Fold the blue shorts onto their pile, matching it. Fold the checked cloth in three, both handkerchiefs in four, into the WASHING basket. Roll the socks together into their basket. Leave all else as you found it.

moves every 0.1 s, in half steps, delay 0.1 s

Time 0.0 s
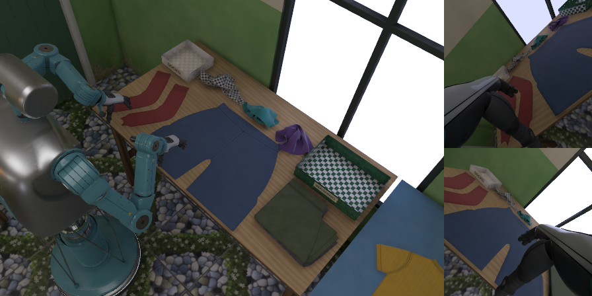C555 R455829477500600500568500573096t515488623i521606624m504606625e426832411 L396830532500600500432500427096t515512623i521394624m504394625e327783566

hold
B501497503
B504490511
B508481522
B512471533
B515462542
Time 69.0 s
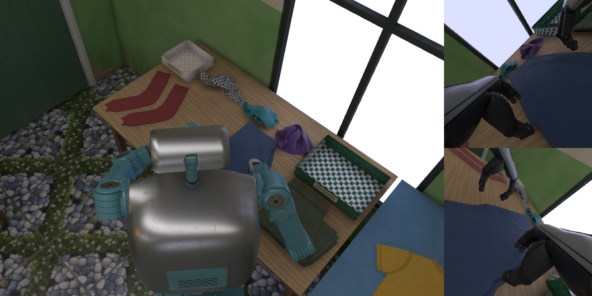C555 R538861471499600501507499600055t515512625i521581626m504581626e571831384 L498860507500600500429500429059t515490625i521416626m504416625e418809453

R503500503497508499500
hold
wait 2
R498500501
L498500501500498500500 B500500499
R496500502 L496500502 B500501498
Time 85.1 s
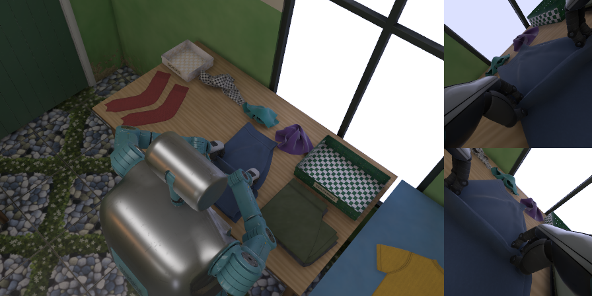C555 R537880473502600502570497571000t515544621i525557624m504557624e536820383 L501880508502600502430502429003t519459622i527443624m505442624e414810484

Rt505529484i495479490 L497506499i493522490m500512495
L497506499
R503506497i495478490m501489495 Lt503468483i497524489
Ri498477489 Lt504467482
Rt507530483 Lm500512494
Rm502488495 Li497524488
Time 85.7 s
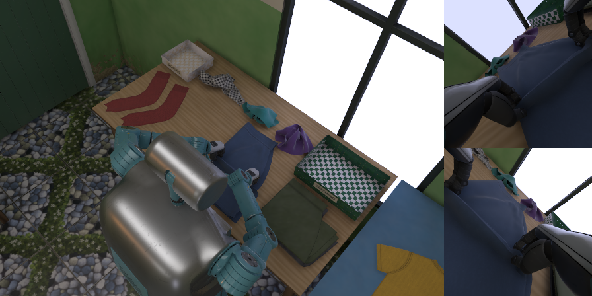C555 R537880473502600503570497571000t513544622i522557624m503557624e537820383 L502880508502600501429502429002t517459623i522442625m504442624e414810484

Rt507530483
hold
R505504496i499477489 L496504502
R504498498 L496498502
R504490498e514492502 L496488502
R502478499e526484504 L496476502
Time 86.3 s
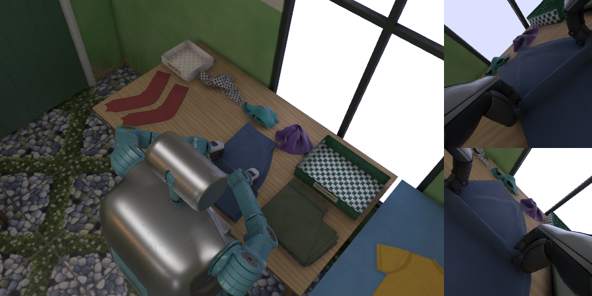C555 R537880473502600502570497571000t513544622i521557625m504557624e537820383 L502880508502600501429502429002t517459623i523442625m503442624e414810484

R502466499t506531483e531480505 L498466501
R502460499e531476505 L501460502
R501456497e532474507 L501456502
R501454497i498476488m501488494e533470509 L500454500
R502452499m501487494e531468510 L500452500
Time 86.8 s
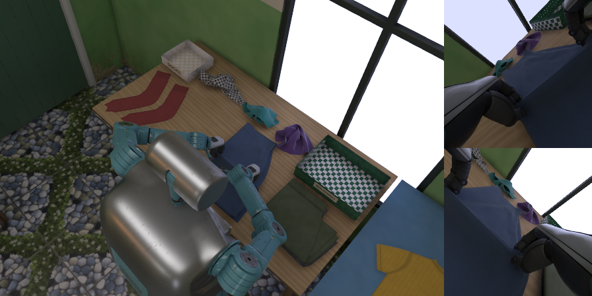C555 R537871473502600502570497571000t514544622i521557625m504557625e544814385 L501871508501600501430502429002t517459623i523442625m503442624e412807486

R500450500t506531482e530464513 L500450500
R500446500e533460514 L502446499
R502442499500500500500e529462511 L502440499
R504436498e523468507 L504436498501502497500
R504430498e519470507 L504430498
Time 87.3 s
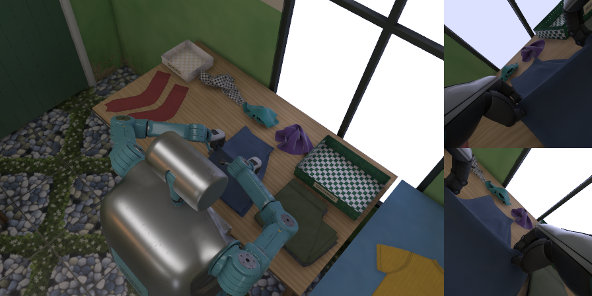C555 R537857473502600502570497571000t514544622i522557625m505557625e552805388 L502857507501600501430502429002t517459623i523442625m503442624e411801489

R504426498502500499500e517472508 L504428498
R506426499e517470508 L504424500
R506426499 L506426499502502499500
R508426498499500498500 L508426498
R507430497 L508430498
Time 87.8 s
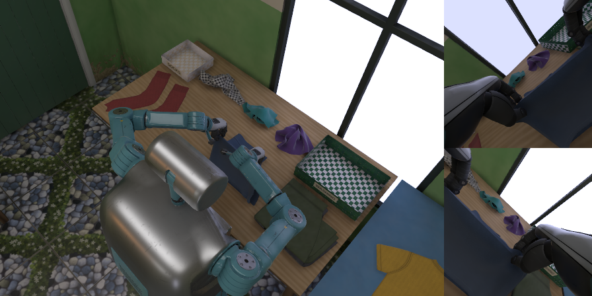C555 R538838472502600503570496571000t514544622i522557625m505557625e557797390 L503838507503600503429504430002t517459623i523442625m503442624e411795493

R508434498 L508434498
R512440497502500499500 L510442498502502499500
R515448495 L514448496503502497500
R520452491503500497500 L521452493503502497500
R531454486503500497500e525474488 L531454486503504497500
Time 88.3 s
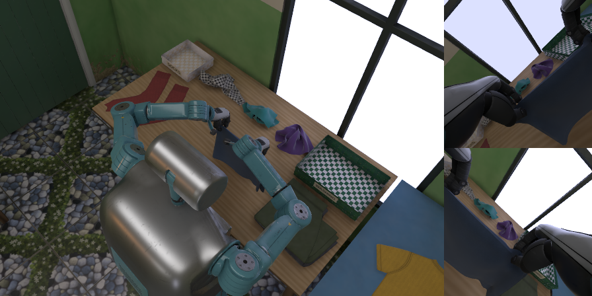C555 R542820471504600504570494571000t514544622i522557625m505557625e561789391 L506820506505600504428506431002t517459623i523442625m503442624e416790496

R543456478503502497500e534476478 L544456480503504497500
R551458472503502497500e537480470 L552458474503502497500
R558462469503500497500 L559460471503502497500
R562466467503500497500 L563466469505504496500
R564472466505500496500 L565472468
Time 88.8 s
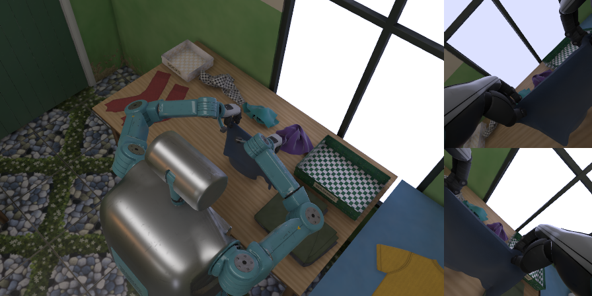C555 R555809465507599507570490570000t514544622i522557625m505557625e571784382 L519809500508599507426510433002t517459623i523442625m503442624e433791497

R562480467505500496500 L563480469503502497500
R560490468 L560488468503502497500
R558496469502500499500 L558496469503502497500
R560498468 L559498471503502497500e556496487
R562500467501500497500e526494451 L560500468
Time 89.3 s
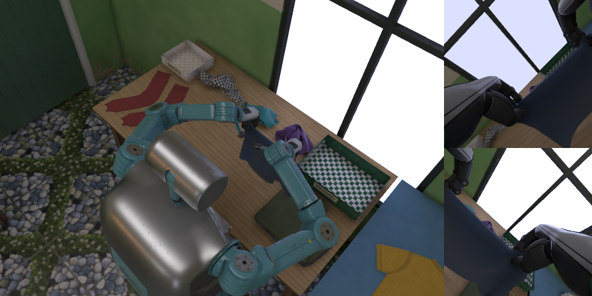C555 R569805457510599510570486570000t514544622i522557625m505557625e577784372 L534805493510599509425513435002t517459623i523442625m503442624e448791495

R564500466 L561500465
R564500466 L564498466501502497500
R565498464502502499500e512508450 L564498466
R563500464 L563500464
R563500464502500499500 L561500465501502497500
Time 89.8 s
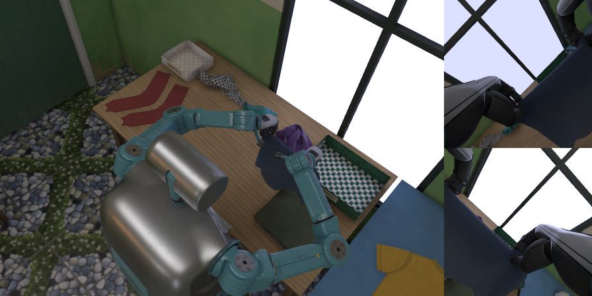C555 R586805449511599511570485570000t514544622i522557625m505557625e583784359 L551805484511599510424515436002t517459623i523442625m503442624e464790489

R562500467 L560500468
R558498469 L558498469501502497500
R555498470501500497500 L555498470502502499500
R553500471 L552498474
R547500474502500499500 L548500476501502497500
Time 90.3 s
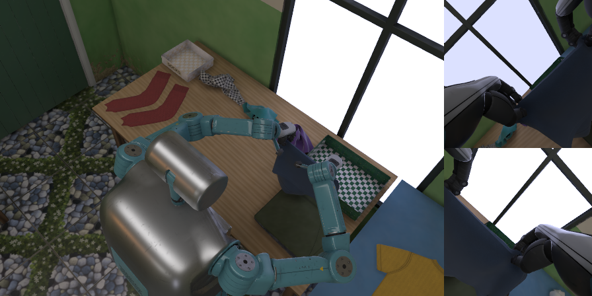C555 R604805439512599512570483570000t514544622i522557625m505557625e585784346 L569805475512599511424516438002t517459623i523442625m503442624e481787478

R545500477 L543502478
R541502479 L540502482
R535502481 L536502483e527484477
R532504483 L533504485
R526504486 L527502487
